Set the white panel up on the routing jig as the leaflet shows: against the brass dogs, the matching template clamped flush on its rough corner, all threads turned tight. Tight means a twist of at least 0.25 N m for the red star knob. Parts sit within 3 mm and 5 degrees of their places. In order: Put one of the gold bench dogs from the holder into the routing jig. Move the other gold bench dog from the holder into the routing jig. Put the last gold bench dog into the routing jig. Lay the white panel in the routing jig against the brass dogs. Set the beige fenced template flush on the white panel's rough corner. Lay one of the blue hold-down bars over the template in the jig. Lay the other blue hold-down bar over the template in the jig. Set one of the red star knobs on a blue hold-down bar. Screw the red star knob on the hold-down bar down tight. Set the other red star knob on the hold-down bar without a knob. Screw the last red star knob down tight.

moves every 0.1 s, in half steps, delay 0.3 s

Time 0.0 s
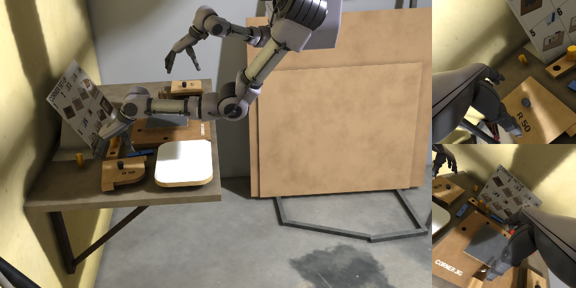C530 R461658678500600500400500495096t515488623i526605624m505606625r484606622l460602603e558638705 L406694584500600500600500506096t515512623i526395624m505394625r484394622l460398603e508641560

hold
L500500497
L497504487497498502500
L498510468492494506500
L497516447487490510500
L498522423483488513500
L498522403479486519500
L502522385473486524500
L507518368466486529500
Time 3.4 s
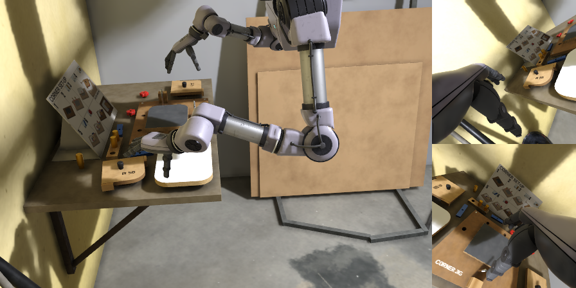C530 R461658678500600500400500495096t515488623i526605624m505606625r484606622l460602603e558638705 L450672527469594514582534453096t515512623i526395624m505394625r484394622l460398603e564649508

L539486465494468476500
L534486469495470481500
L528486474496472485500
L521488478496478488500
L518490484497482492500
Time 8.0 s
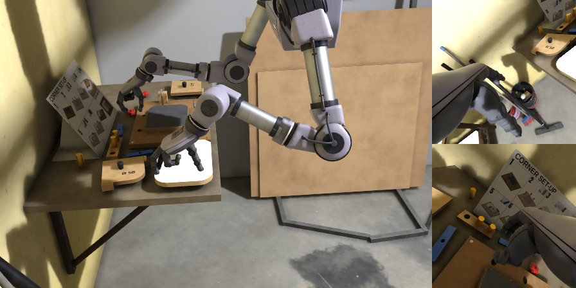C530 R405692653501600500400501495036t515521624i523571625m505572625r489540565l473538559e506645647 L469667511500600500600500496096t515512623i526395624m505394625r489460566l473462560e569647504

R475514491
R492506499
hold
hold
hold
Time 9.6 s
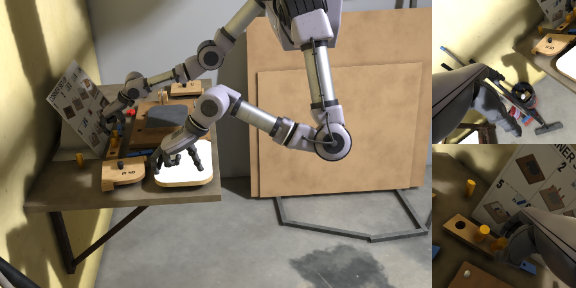C530 R390711648500600500400500495036t515521624i523572625m505572625r489540566l473538560e489632645 L469667511500600500600500496096t515512623i526395624m505394625r489460566l473462560e569647504

Rt500504500i500499500m500495500
Rt500505498i500496499m500498499r500500499l500500499
Rt501513496i500494498m500496498r500500497l500500497
Rt502519494i499491497m500493496
R500498500r500500497l500500497
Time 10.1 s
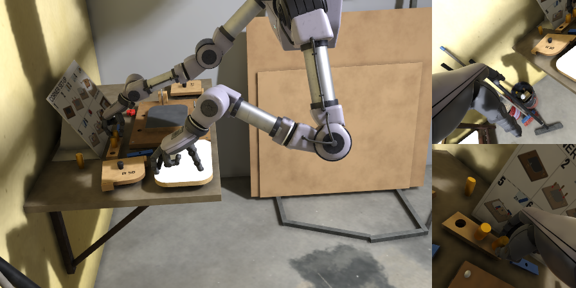C530 R390712648500600500400500495020t515528625i522564626m505562626r489540566l473538560e488632645 L469667511500600500600500496096t515512623i526395624m505394625r489460566l473462560e569647504

R500492500i499490497m500492497r500500497
R500484500r500500497l500500498
R498470501r500500497l500500498
R498462501
R502468509500506500500r500501497l500501498
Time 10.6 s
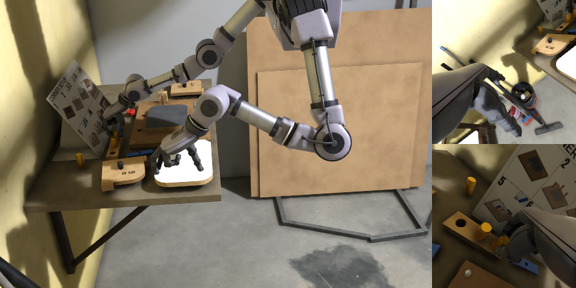C530 R391710648500600500400500495018t515530624i522563625m505562625r489540561l473538555e489633645 L469667511500600500600500496096t515512623i526395624m505394625r489460566l473462560e569647504

R506480521500512500500
R517486545500524500500
R523484568500538500500r500501498l500501498
R532488589500550500500
R534494600500556500500
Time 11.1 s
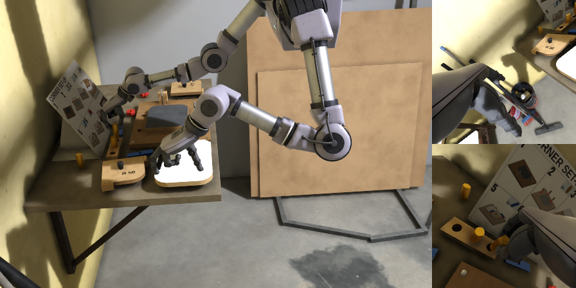C530 R391704651500600500400500501018t515530624i522563625m505562625r488541558l473538553e495638646 L469667511500600500600500496096t515512623i526395624m505394625r489460566l473462560e569647504

R537498606500560500500
R538498607503560500500
R537498610503562500500
R537500606500560500500
R531502592500552500500
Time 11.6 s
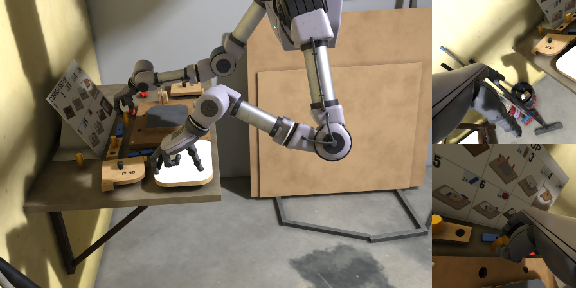C530 R400702676500600499412500547018t515530624i522563625m505562625r488542556l472539551e502643655 L469667511500600500600500496096t515512623i526395624m505394625r489460566l473462560e569646503

R525502574502542499500
R515502549502528499500
R508502527500516500500
R505502509
R502500503
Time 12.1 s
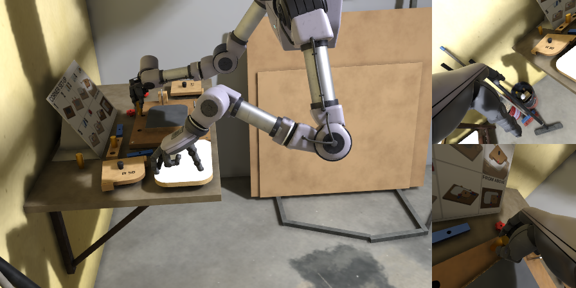C530 R409703700500600500442500582018t515530624i522563625m505562625r488542556l472539551e502643663 L469667511500600500600500496096t515512623i526395624m505394625r489460566l473462560e569646504

R500498500502500499500
hold
hold
hold
hold
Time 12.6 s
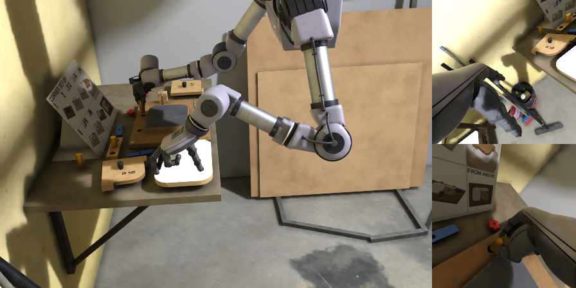C530 R410703702500600500446500584018t515530624i522563625m505562625r488542556l472539551e502642664 L469667511500600500600500496096t515512623i526395624m505394625r489460566l473462560e569647504

R498502501
R499506498
R499508498
R499510498
R500510500
R500508500
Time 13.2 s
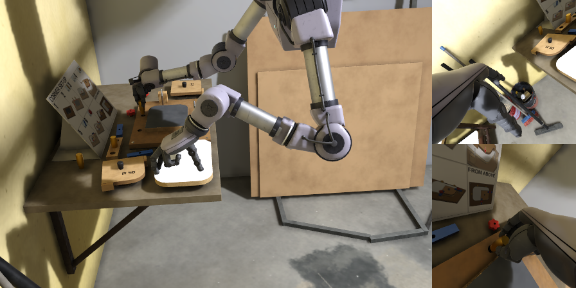C530 R409704702500600501446500584018t515530624i522563625m505562625r488542556l472539551e502642664 L469667511500600500600500496096t515512623i526395624m505394625r489460566l473462560e569647504

R500510500
R499510498
R497508500
R498510501
R500510500
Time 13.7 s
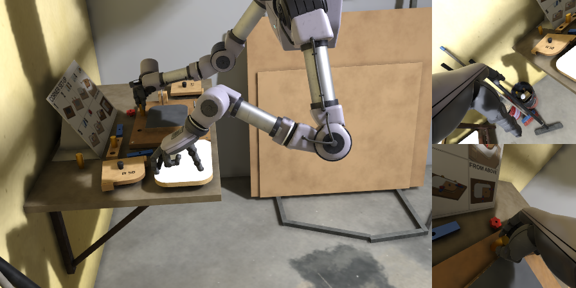C530 R409707701500600500446500584018t515530624i522563625m505562625r488542556l472539551e501642663 L469667511500600500600500496096t515512623i526395624m505394625r489460566l473462560e569647504

R500510500
R500508500
R500508500
R500508500
hold
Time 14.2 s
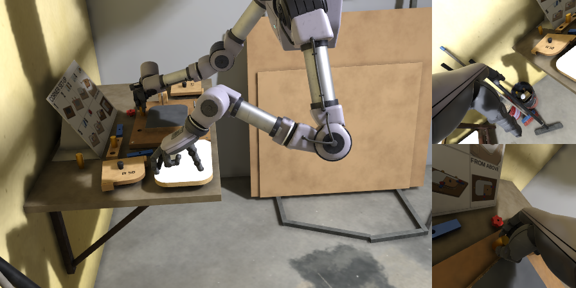C530 R409710701500600501446499584018t515530624i522563625m505562625r488542556l472539551e500641663 L469667511500600500600500496096t515512623i526395624m505394625r489460566l473462560e569647504

hold
hold
Rt501509498i500495499m500497499r500501500
R500498500t500499500i500499500m500499500r500501500
R500494500i500501500m500501500r500499500
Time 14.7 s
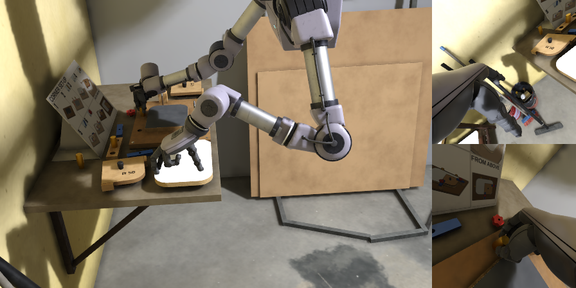C530 R409711702500600501446499584018t515530624i522563625m505562625r488542556l472539551e500641663 L469667511500600500600500496096t515512623i526395624m505394625r489460566l473462560e569647504

R500488500r500499500
R500474500t500500499i500501500m500501500
R502464499t500499500i500501500m500501500
R502470493500498500500t500495500i501505500m500505500r500500501
R509482485t500492501i501508500m500509500r500499505l500499504
R520488467500496500500t500494500r500499507
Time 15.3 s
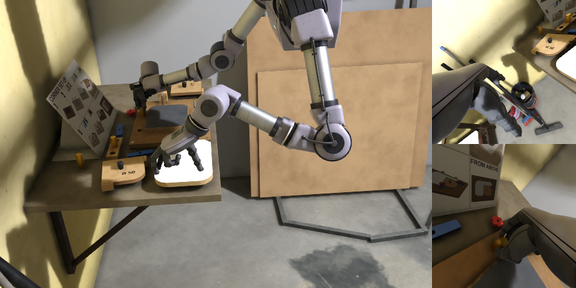C530 R409707701500600501446499584022t515528624i522565626m505564625r488542556l472539551e502642663 L469667511500600500600500496096t515512623i526395624m505394625r489460566l473462560e569647504

R534484449500494500500l500499505
R544486430499494498500r500500505l500499505
R550490421499492498500
R545492424499492498500
R539496437499492498500
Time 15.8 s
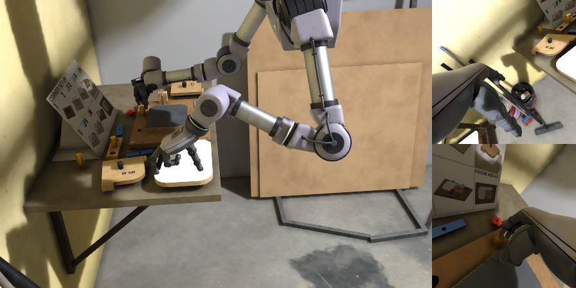C530 R415702693499600501443499582037t515521624i523573626m505573625r489540563l473538556e511648659 L469667511500600500600500496096t515512623i526395624m505394625r489460566l473462560e569647504

R523498462
R514498479500498500500
hold
Rr500500501
hold
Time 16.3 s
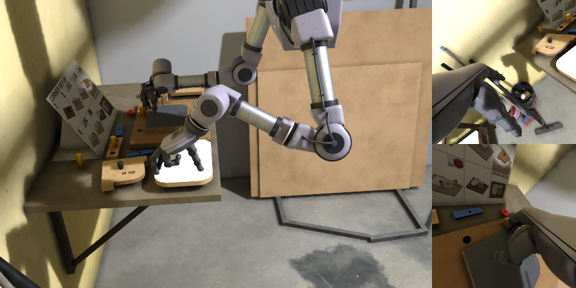C530 R424700678500600500439500579038t515521624i523573626m505573625r489541565l473537559e521652650 L469667511500600500600500496096t515512623i526395624m505394625r489460566l473462560e569647504

R500500500
B501501501
B508505509
B521512524
B534521538
B542526548
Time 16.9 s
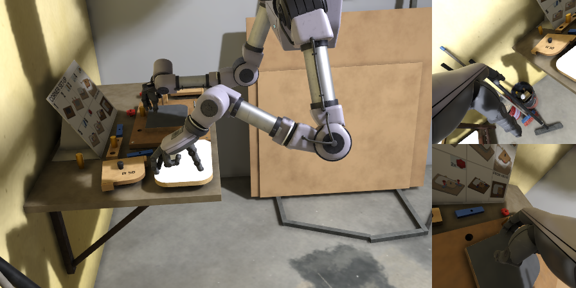C530 R424700676500600500438500579038t515521624i523573626m505573625r489541566l473537559e520652649 L469667511500600500600500497096t515512623i526395624m505394625r489460566l473462560e569647503

B542527548
B536523541
B525515528
hold
hold
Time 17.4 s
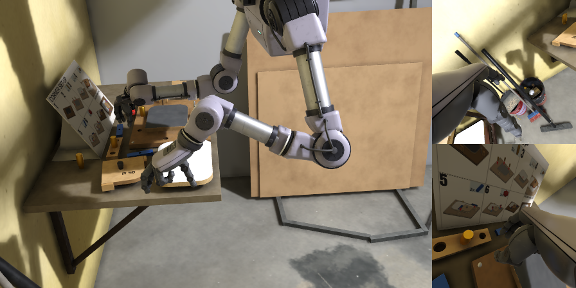C530 R394700639500600500427500568038t515521624i523573626m505573625r489541566l473537559e494652628 L464667483500600500599500513096t515512623i526395624m505394625r489460566l473462560e565646491

hold
hold
hold
hold
hold
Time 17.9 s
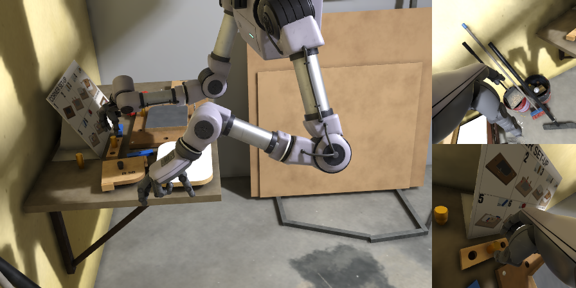C530 R391700635500600500425500566038t515521624i523573626m505573625r489541566l473537559e491652625 L465667480500600500599500515096t515512623i526395624m505394625r489460566l473462560e565647490

R498510501
R497520502
R498532504
R498540501
R500538500
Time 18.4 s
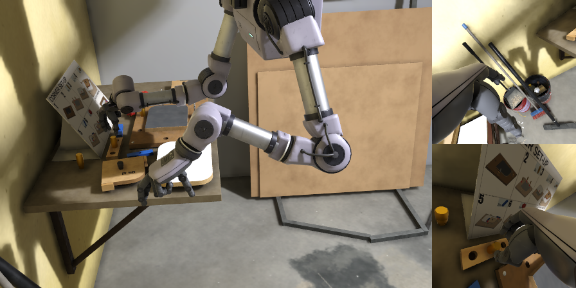C530 R391701635500600500425500566038t515521624i523573626m505573625r489541566l473537559e491652625 L465667479500600500599500515096t515512623i526395624m505394625r489460566l473462560e565647490

R500528500t500501500i500497500m500498500
R500518500t500505501i499493500m500495500
R500512500t500508501i499491500m500492500
R500506500t500510500m500490500
Rt500506500i499494500m500495500
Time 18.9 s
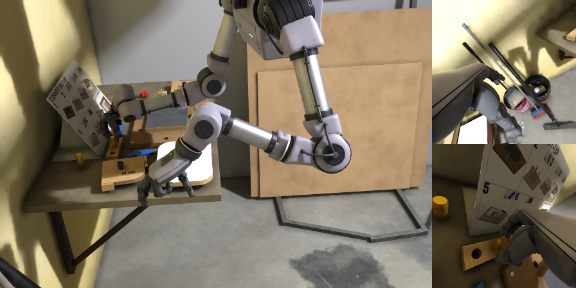C530 R391710635500600500425500566036t515521624i523571626m505572625r489541566l473537559e490652626 L464667479500600500599500515096t515512623i526395624m505394625r489460566l473462560e565647490

Rt500505500m500501500
Rt501507498i500496499m500497498r500500499
Rt501513496i500494498m500492497r500500497l500500498
Rt501511496m500493497
Rr500500497l500500497
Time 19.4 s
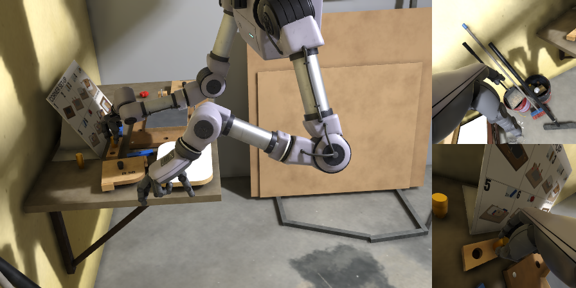C530 R391711635500600500425500566018t515530625i522562626m505565625r489541566l473537559e490652626 L465667479500600500599500515096t515512623i526395624m505394625r489460566l473462560e565647490

Rt501511497m500493498r500500497
R500496500i500495498l500500498
R500490500r500500497l500500498
R500478500t501512496l500500498
R499464498r500501497l500501498
R502462503t501513496i500494498m500493497r500501497l500501498
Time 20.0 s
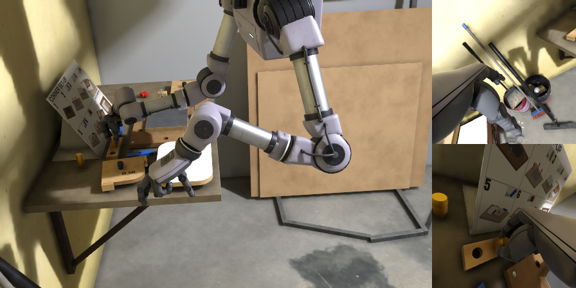C530 R391711635500600500425500566017t515530624i522561625m505564625r489541560l473537555e490652626 L465667479500600500599500515096t515512623i526395624m505394625r489460566l473462560e565647490

R507472512t501514496m500492497l500501498
R521482534t501516495i499493497m500491496r500501498
R535486559t501517494i499492497l500501499
R551488582502502499500t501517495r500501499
R558492594l500501499
